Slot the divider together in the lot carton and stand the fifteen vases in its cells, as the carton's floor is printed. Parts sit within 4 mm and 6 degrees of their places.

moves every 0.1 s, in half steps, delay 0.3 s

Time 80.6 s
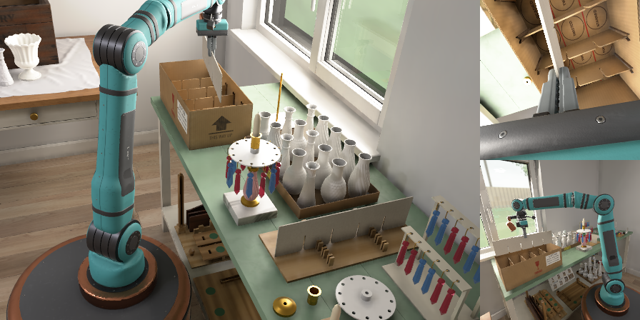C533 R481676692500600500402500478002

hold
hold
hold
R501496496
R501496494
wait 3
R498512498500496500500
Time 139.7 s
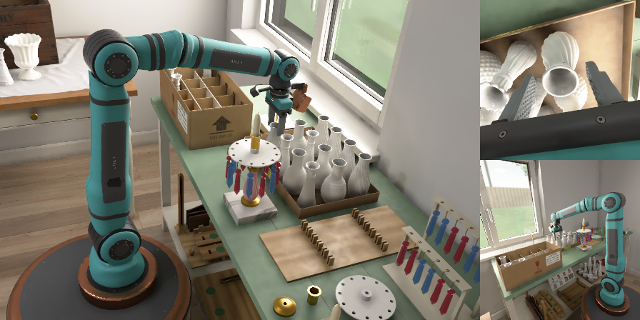C533 R541708614500600500463500593064

R498498499500500500460
R498498499500500500490
R498498499500500500490
R498498499500500500490
hold
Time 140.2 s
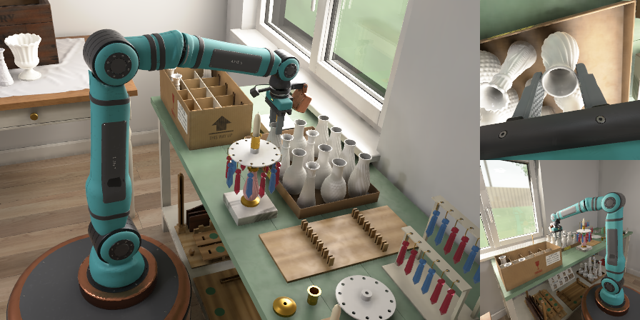C533 R541708614500600500463500593041

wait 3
R498482499
R498462499
R497428501
R495398502
R488368515
R478350528
R460348551
R443358572
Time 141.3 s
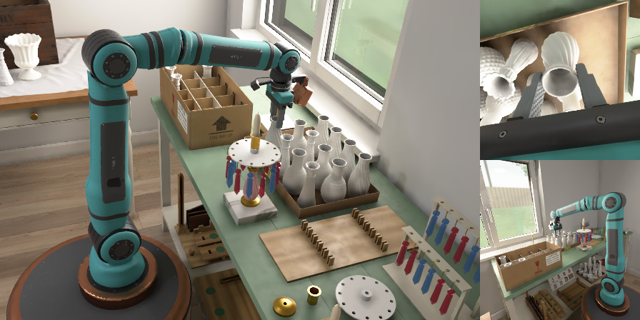C533 R541697614500600500463500593041

R426382593
R415404611
R406430624
R401450631
R397468635
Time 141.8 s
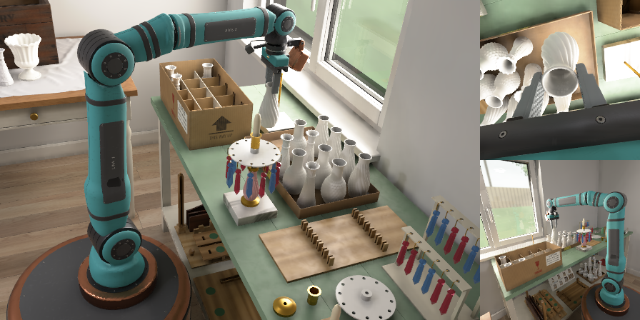C533 R532670627500600500463500593041

R396480637
R395490639
R395496639
R393498638
R393500638
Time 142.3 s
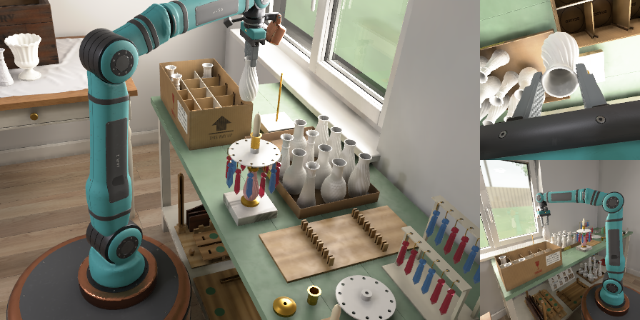C533 R513662652500600500463501593041

R393500639
R395500639
R395500639
R395500639
R395498639
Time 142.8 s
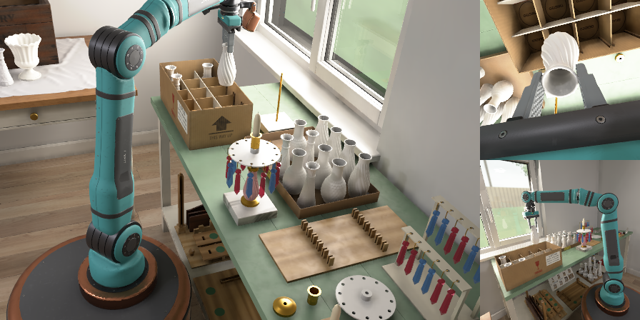C533 R492662680500600500463501593041

R396500637
R397500635
R401500631
R410504617
R427510598
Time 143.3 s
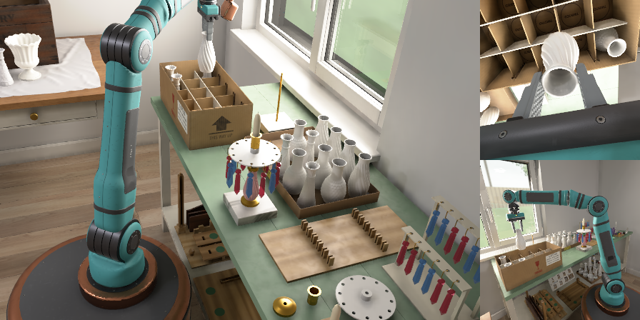C533 R472662707500600500463501593041

R447516567
R469518541
R484512519
hold
hold
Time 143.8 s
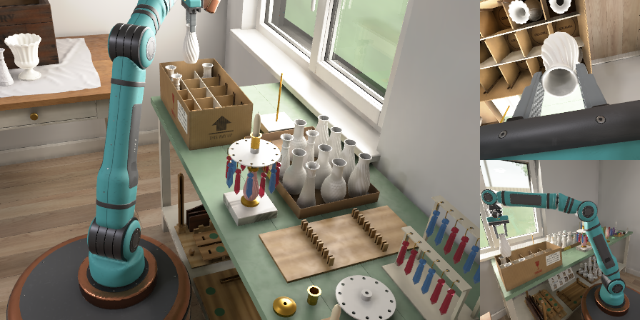C533 R457664728500600500463500593041

R499498497
hold
hold
hold
hold
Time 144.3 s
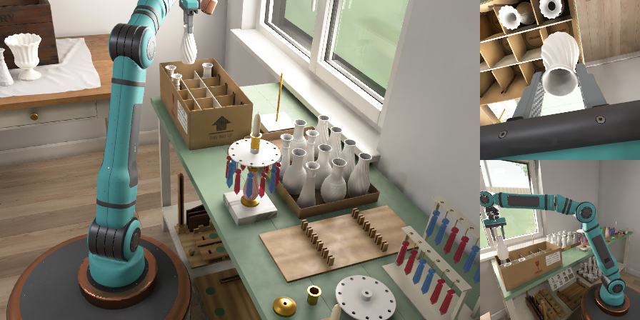C533 R456666730500600500463500593041

R500494494
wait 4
R499514497
R497534497
R497564497
R497590497
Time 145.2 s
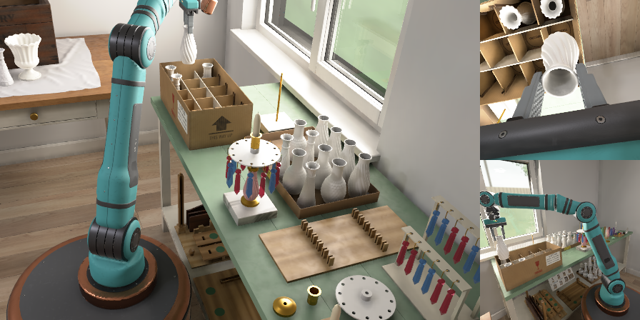C533 R456666729500600500463500593041

R499614497
R500628496
R500632496
R500626496
R500606496
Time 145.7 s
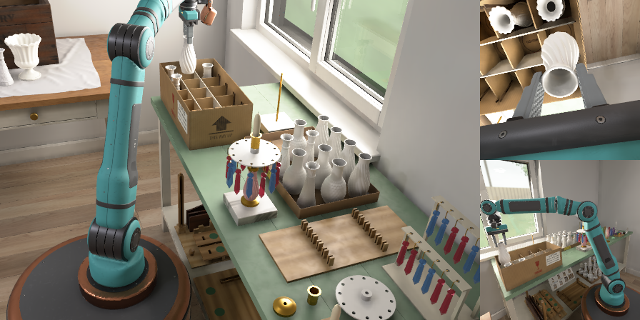C533 R456681729500600500463500593041

R499582497
R499556497
R499534497
R499518497
hold
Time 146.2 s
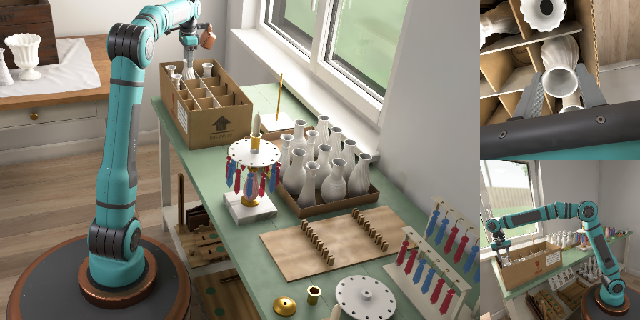C533 R456704729500600500463500593041

hold
hold
R499498497500500500512
hold
hold
hold
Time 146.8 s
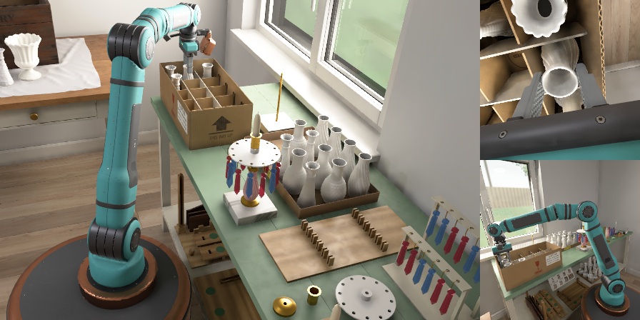C533 R456708729500600500463500593041

R501488498
R501470498
R507442488
R516412472
R531404450
R547420426
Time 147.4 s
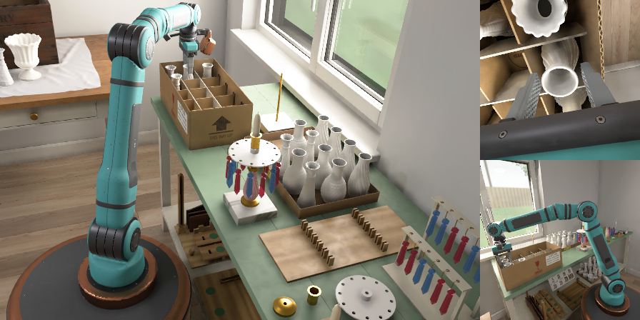C533 R456706729500600500463500593053

R552448417
R550472423
R544486432
R543494435
R552496422
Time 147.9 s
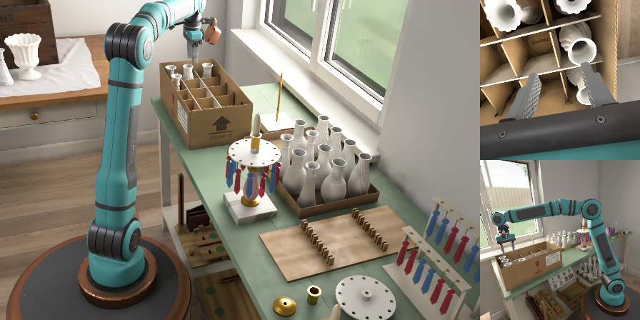C533 R463692718500600500463500593053

R570496401
R587496379
R600496367
R608498364
R611498366
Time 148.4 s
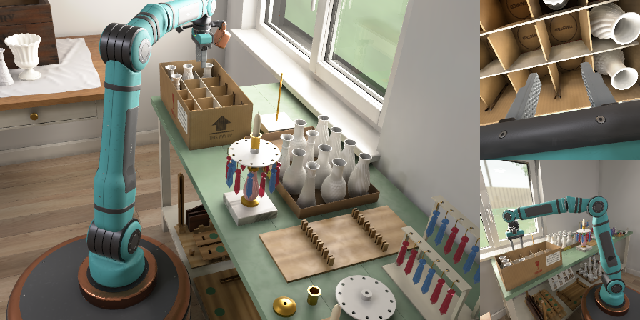C533 R473691703500600500463500593053

R614498369
R618496370
R624496373
R627496376
R630498379
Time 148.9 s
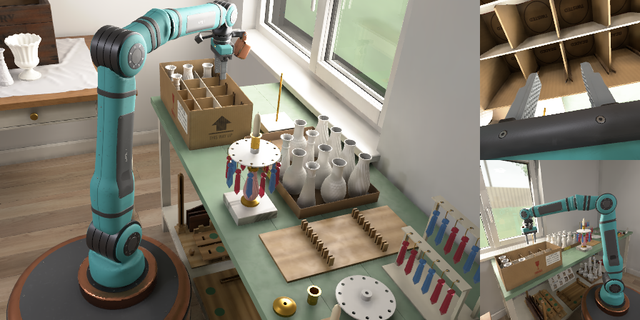C533 R495691678499600500463499593053

R631498382
R634498385499500497516
R636498386
R635498392
R630496401
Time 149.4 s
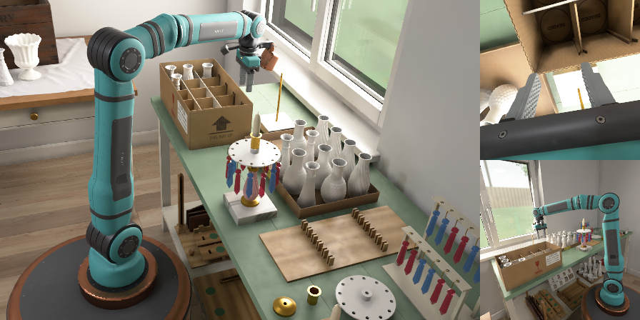C533 R520691654499600500463499593053

R616498414
R596498431
R577498447
R563498456
R559502459
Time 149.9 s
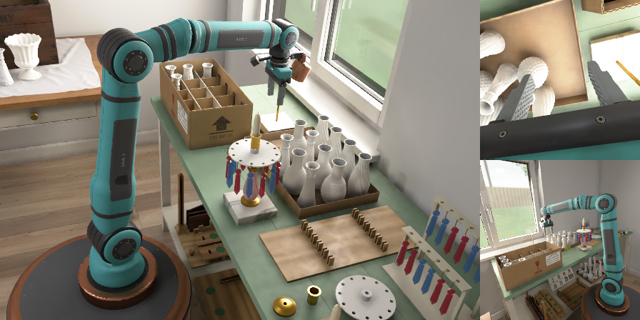C533 R545691635500600500463500593069

R565508455500500500500
R559516459
R547524469
R526522482
R510514491
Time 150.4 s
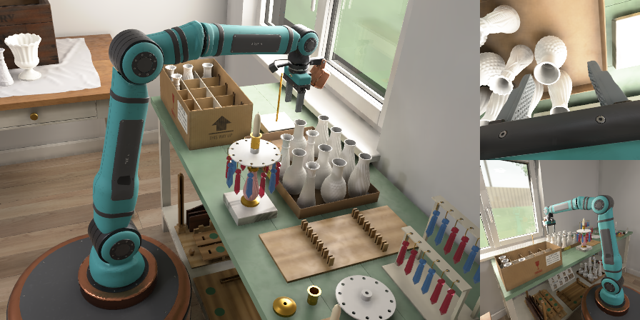C533 R558692626500600500463500593069

hold
hold
hold
R498498499
hold
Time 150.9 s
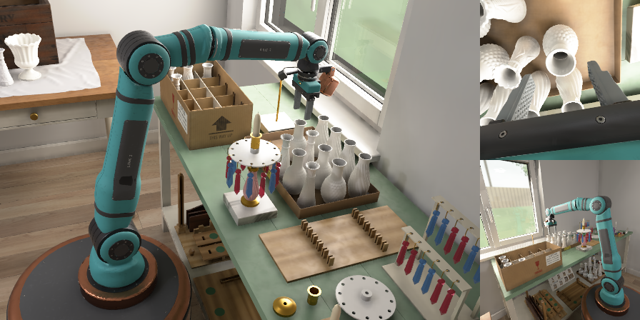C533 R563695623500600500463500593069

hold
R497498501
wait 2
R497512501
R497528501
R497550501
R498560499
R498556499
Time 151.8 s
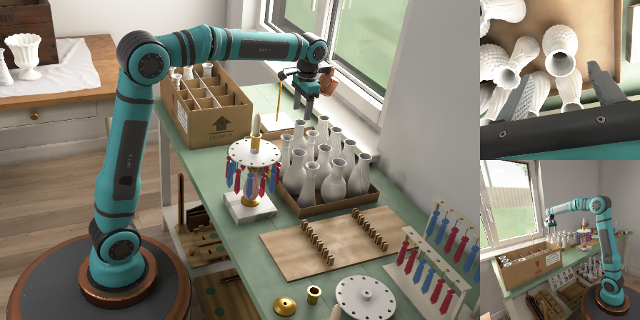C533 R563697623500600500463500593069

R498544499
hold
R498512499
hold
hold
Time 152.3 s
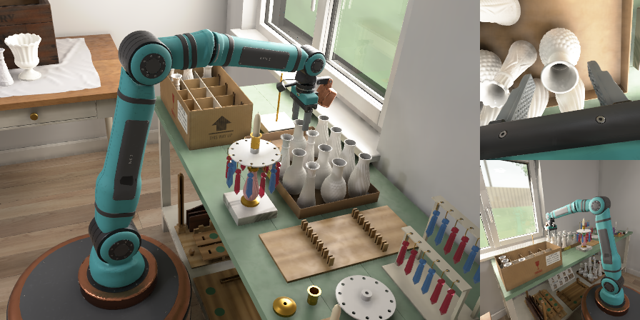C533 R563707623500600500463500593069

hold
R498498499500500500460
R498498499500500500460
R498498499500500500460
R498498499500500500460
R498498499500500500490
